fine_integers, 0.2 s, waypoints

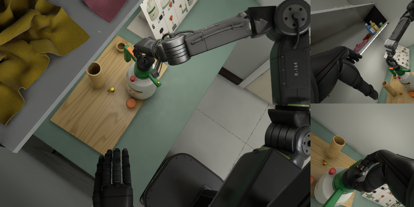R 550 -214 264, -1 -1 -100, 100 -8 -1, 34, tips 13 16 104, 20 63 106, 5 63 106, -8 34 55, -18 32 50. L 360 122 537, 37 -44 -82, -53 63 -57, 81, tips 13 10 103, 18 -89 104, 3 -90 105, -11 -90 102, -24 -88 86. Base. Camera 347 113 1039, 10 -28 -96, -80 -60 9
55011,-21386,26407,23050,21339,-162,3430,1284,1590,10432,2003,6293,10556,496,6266,10554,-797,3380,5531,-1797,3243,4986,35998,12153,53740,-9642,26469,-8341,8060,1266,1033,10331,1771,-8903,10425,334,-8953,10525,-1053,-9011,10210,-2363,-8791,8572,0,0,0

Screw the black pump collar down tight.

54934,-21484,26449,15105,27583,9,3404,1346,1573,10428,1988,6332,10552,499,6315,10552,-799,3383,5540,-1786,3231,4961,36028,12051,53703,-9649,26469,-8329,8060,1266,1033,10331,1774,-8903,10426,333,-8953,10525,-1054,-9011,10210,-2365,-8791,8572,3,-3,-1
